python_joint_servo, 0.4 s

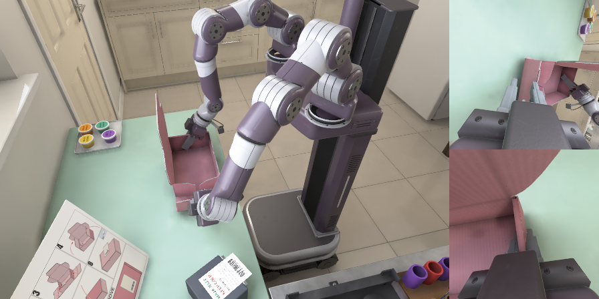R joints -17 58 27 102 15 -40 3, 470 -102 27, 56 -1 -83, -1 -100 0, 14. L joints 30 38 68 43 53 53 -68, 470 264 89, 25 -60 -76, -2 -79 62, 30. Torso joints 757. Base. Camera 475 818 833, -13 -72 -68, -98 20 -3
right.servo_j([-0.297, 1.009, 0.472, 1.777, 0.263, -0.706, 0.053])
right.gripper.move(0.014)
left.servo_j([0.532, 0.655, 1.185, 0.746, 0.933, 0.932, -1.185])
left.gripper.move(0.030)
torso.move(0.757)
base.move(0.000, 0.000, 0.000)

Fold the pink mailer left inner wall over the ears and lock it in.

right.servo_j([-0.301, 1.052, 0.487, 1.745, 0.256, -0.762, 0.063])
right.gripper.move(0.010)
left.servo_j([0.553, 0.667, 1.182, 0.742, 0.917, 0.931, -1.197])
torso.move(0.756)
